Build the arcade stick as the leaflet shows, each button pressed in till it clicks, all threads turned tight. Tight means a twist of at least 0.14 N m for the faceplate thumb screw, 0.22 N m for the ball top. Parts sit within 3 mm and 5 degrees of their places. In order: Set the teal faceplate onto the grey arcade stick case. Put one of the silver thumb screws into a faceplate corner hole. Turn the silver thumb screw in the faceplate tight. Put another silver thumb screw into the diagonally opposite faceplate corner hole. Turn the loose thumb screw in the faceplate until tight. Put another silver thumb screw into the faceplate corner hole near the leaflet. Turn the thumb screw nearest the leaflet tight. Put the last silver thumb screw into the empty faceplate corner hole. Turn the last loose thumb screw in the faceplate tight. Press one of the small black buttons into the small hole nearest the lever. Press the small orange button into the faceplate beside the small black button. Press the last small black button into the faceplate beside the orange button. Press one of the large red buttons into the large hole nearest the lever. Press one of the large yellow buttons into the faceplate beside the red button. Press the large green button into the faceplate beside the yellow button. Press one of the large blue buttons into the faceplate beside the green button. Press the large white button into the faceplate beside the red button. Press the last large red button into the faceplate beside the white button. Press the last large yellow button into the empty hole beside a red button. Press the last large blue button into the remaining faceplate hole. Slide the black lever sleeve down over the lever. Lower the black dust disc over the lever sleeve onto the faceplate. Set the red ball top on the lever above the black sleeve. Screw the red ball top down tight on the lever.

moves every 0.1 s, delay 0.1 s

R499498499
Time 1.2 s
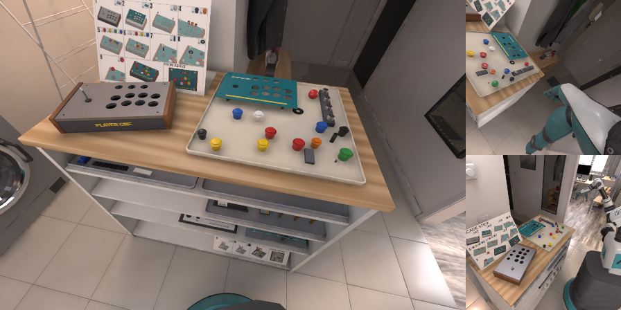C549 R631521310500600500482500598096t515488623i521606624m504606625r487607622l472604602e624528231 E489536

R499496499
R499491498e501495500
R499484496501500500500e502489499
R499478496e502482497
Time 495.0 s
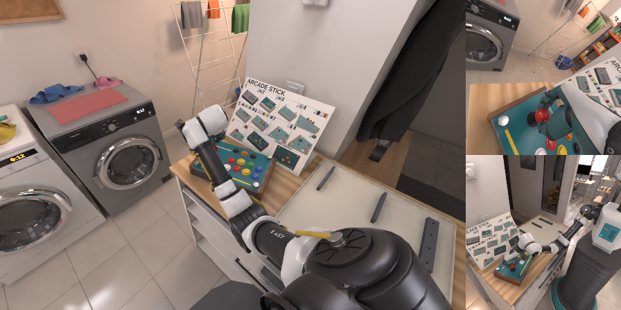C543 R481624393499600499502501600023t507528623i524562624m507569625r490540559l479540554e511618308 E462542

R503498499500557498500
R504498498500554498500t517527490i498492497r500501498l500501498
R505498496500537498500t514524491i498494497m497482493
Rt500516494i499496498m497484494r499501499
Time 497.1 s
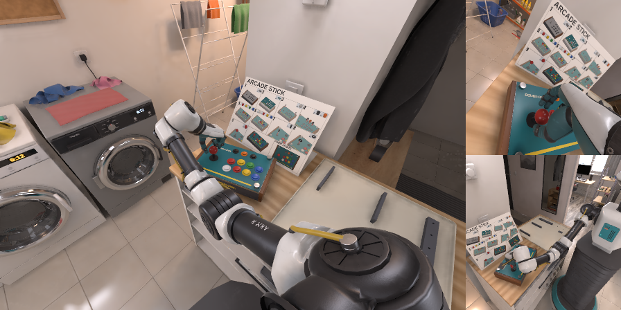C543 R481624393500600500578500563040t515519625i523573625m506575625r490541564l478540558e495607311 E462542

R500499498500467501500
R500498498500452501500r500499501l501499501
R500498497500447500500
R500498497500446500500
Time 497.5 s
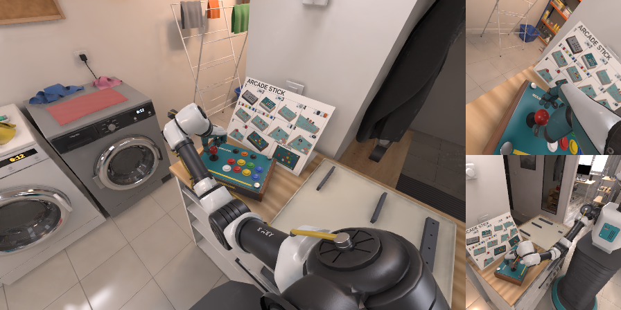C543 R481624393500600500541501591041t515519625i523575625m506576625r490540566l478539559e501613308 E462542

R500498498500446500500
R500498498500446501500
R500498498500445501500
R501498498500445501500t500505500i500495500m500495500
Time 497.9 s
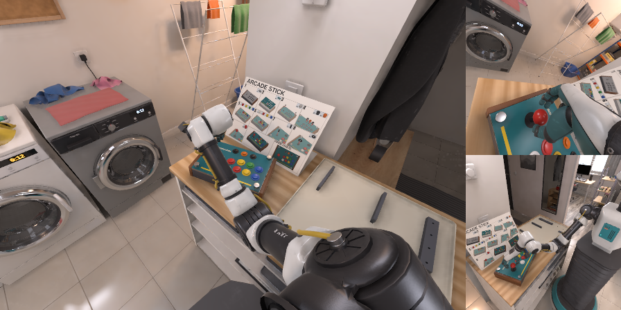C543 R481624393501600500469501595042t515519625i523575625m506576625r490540566l479539560e516618309 E462542

R501498498500446501500
R501497498500457501500t500505500m500495500
R500497499500476501500t500500499i500495500m500495500
Rt500504499i500499500m500499500
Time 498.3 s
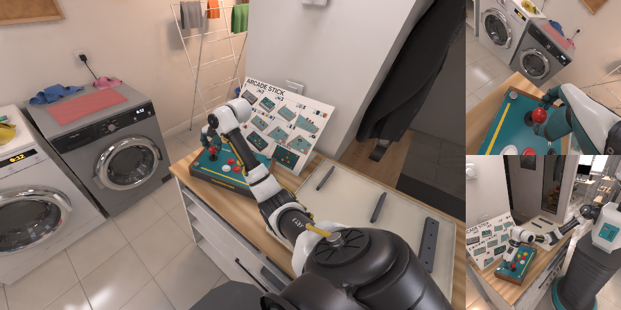C543 R481624392501600501418500557033t515522625i523570625m506571625r490540566l479539560e532614317 E462542

Rt501513497i500495499m500495498r500500498l500500498
Rt502522495i499492498m500493497r500500497
Rt503531490i499487496m499488495r500500497l501500497
Rt503531489i498487496m499490496r500500497
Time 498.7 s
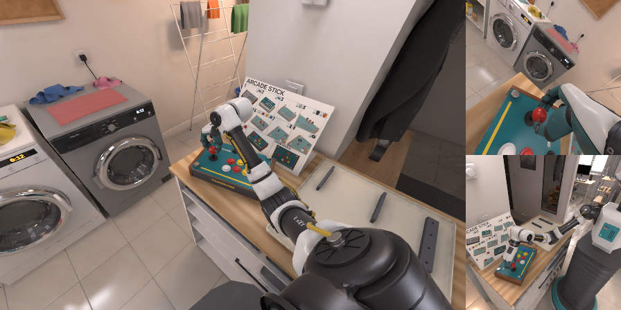C543 R482624392500600500417500555027t515524624i523567625m506566624r490540564l479539558e534613318 E462542

Rt503532489i498485496m499488496r500500497l501501497
R498498499500512500500i498485495r500500497
R498498500500532500500r500500497l500500498
R497499500500548500500t504532488r500501497l500500498
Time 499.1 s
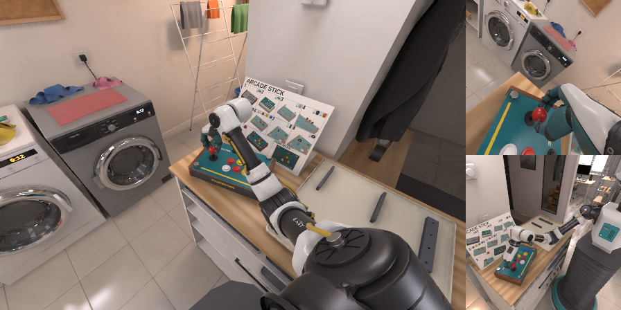C543 R481624392500600500422500563025t513525624i524566625m506565624r490540561l479540555e533613317 E462542

R497499500500555500500t507532488i498487496l500500498
R498499501500557500500
R498499501500557500500t517530490i498491497r500501498l500501498
R498498500500557499500t521528491m500490496
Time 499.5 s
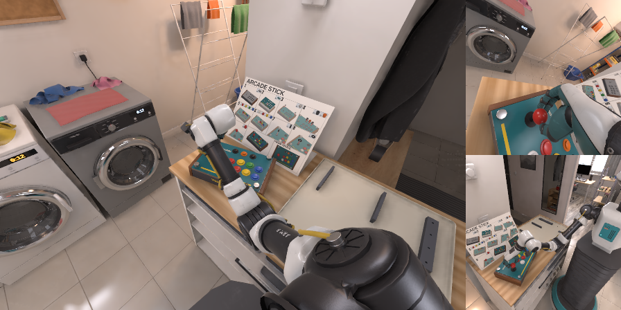C543 R482624393499600499482501598020t502528622i524563624m506564624r490541558l479540553e519618310 E462542

R496498499500558499500t523525492m500493497
R494498500501557499500t524523493m500495498r499501499l500501499
R492498501501557499500t514518495i498493498m500497499
R491498502501546500500t514515496m500498499r499502499
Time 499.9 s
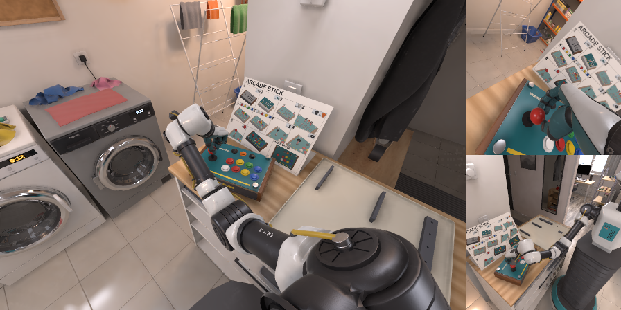C543 R482624393500600499555501584012t502534621i524564624m506559622r490542556l478541551e501614308 E462542

R491497502501526500500t514515497i499490498m500496500
Rt515510499m500496500
R494497502t515508500i499491499m500496500
Rt515504501i499493499m500498500
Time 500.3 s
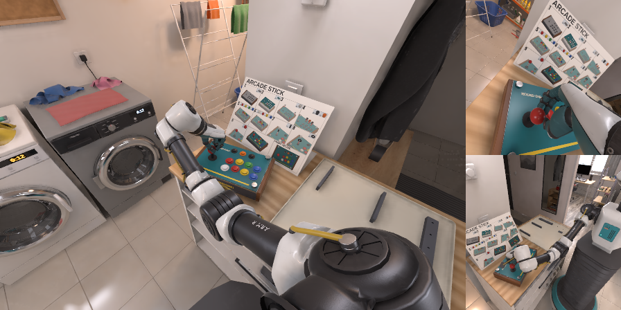C543 R482624393501600500578500562007t500539620i524563625m506559623r490543556l478542551e495607311 E462542

Rt512503501i499495499m501500500
Rt512498502i499500499m500504501r500499502l500499501
Rt510488503i500508500m500512502r500499504l501498506
Rt513480503i500513500m500515501r501496507l501498505
Rt514479504i500513501m500514501r500498508
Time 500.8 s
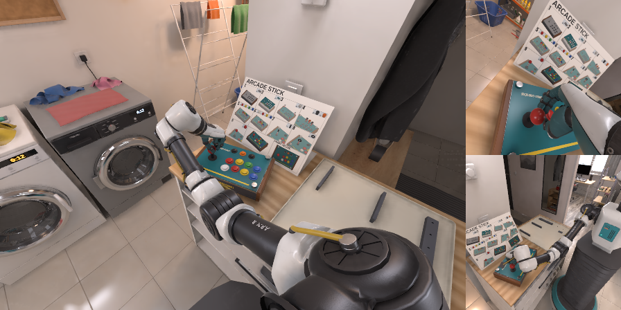C543 R482624393501600500578500562013t500536620i524565625m506563624r490542558l478540552e495607312 E462542

Rt515483502i500508500l500500502
R500499499t507493501l500500502
Rt502499500r500500502
R501495497t499499500i500503500m500504500l500500502
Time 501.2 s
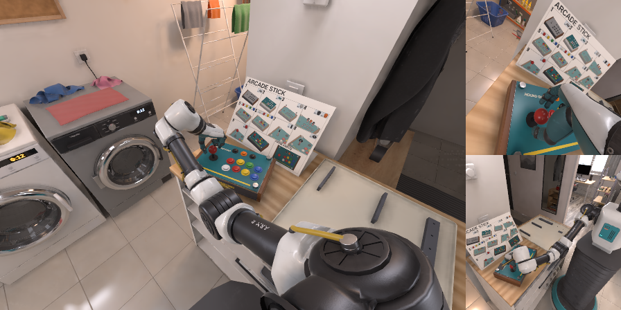C544 R481624393500600500578500562048t516514624i524577625m506577625r490540565l478539557e495606311 E462542

R500484498
R500471501500499500500t499499500
R503463510500495500500l501500501
R506463517500491500500
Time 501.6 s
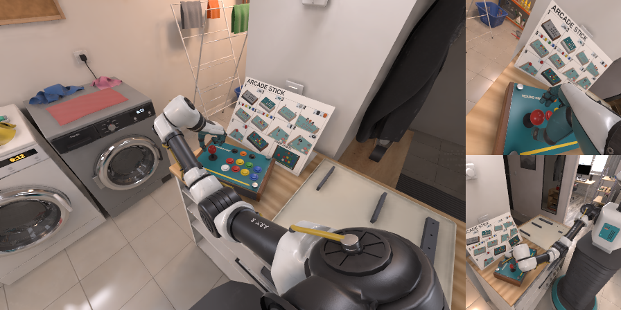C543 R481619393500600500578500562052t515513624i524580625m506580625r490540566l478539559e494605312 E462542

R505471513500487500500
R501479501500485500500
R496487487500486500500
R494493480500489500500
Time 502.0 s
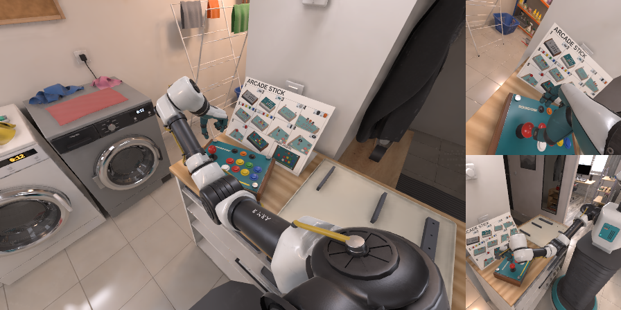C544 R483608398500600500567500574052t515513624i524580625m506581625r490540567l479539559e495600317 E462542

R495497484
R498498493500498500500
hold
hold
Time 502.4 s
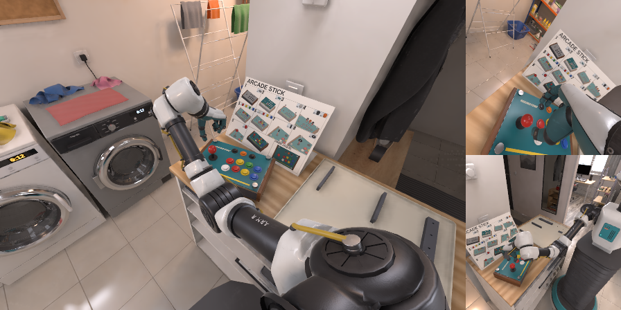C543 R481606393500600500560500580052t515513624i524580625m506581625r490540567l479539559e495604314 E462542

hold
hold
hold
hold
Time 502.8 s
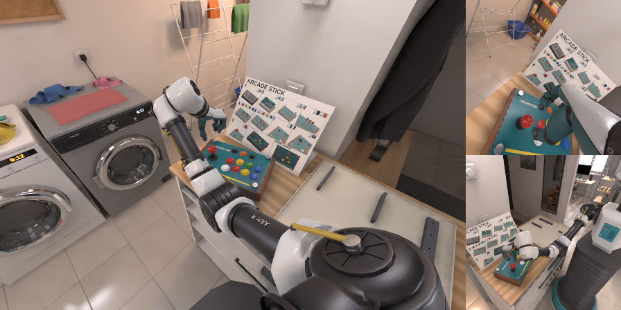C543 R481606393500600500560500580052t515513624i524580625m506581625r490540567l479539559e495603314 E462542

hold
hold
hold
hold
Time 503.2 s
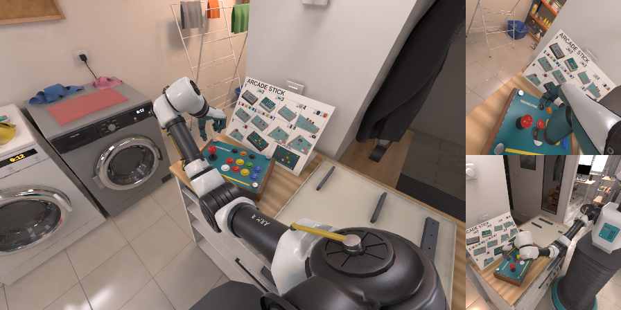C543 R481606393500600500560500580052t515513624i524580625m506581625r490540567l479539559e495603314 E462542

hold
hold
hold
hold
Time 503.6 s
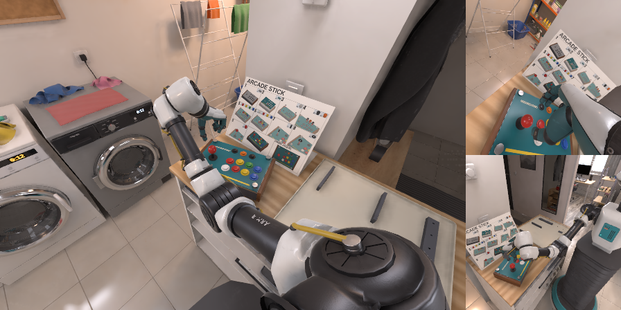C543 R481606393500600500560500580052t515513624i524580625m506581625r490540567l479539559e495603314 E462542

done
